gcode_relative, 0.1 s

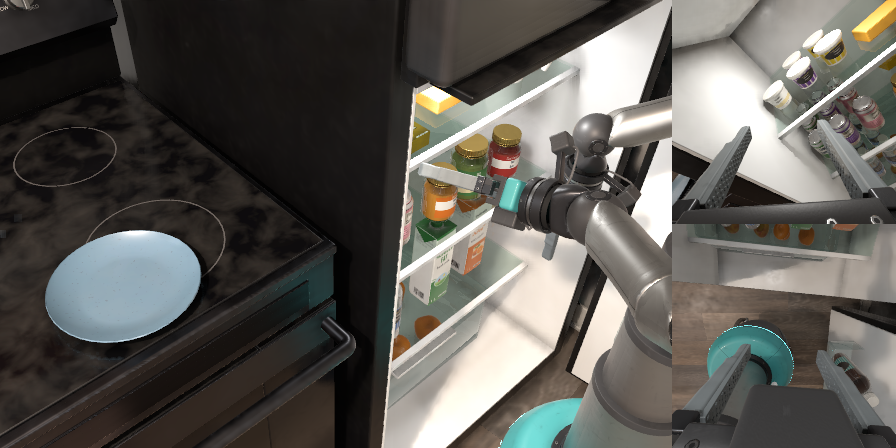R 252 -120 711, 0 0 -100, 0 -100 0, 80. L 323 152 957, 96 5 -26, -11 -80 -58, 80. Camera -154 787 1571, 55 -49 -67, -66 -75 0

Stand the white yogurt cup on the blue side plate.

T2 G91 G1 X12.5 Y-0.6 Z-5.3 A-3.5 B0.6 C1.8 S72.0
